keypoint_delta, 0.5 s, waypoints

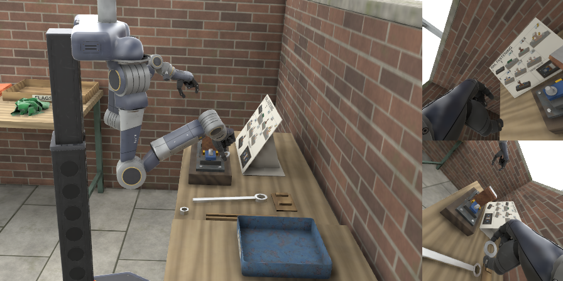R 79 616 1486, 33 92 21, 3 -23 97, 20, tips 15 22 124, 15 70 125, 6 43 69, -10 41 61, -22 40 55. L -76 528 2005, 27 91 31, -92 34 -21, 31, tips 15 -15 124, 15 -78 125, 6 -44 74, -10 -40 66, -21 -39 59. Base. Camera 820, 2 36 93, 100 -5 0

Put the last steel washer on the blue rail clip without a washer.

R489492641464504529467508499t500504499i500496499m500500500r500500500l500500500 L500500500504498501496501499t500500500i500499500m500500499r500500499l500500500 B500500500
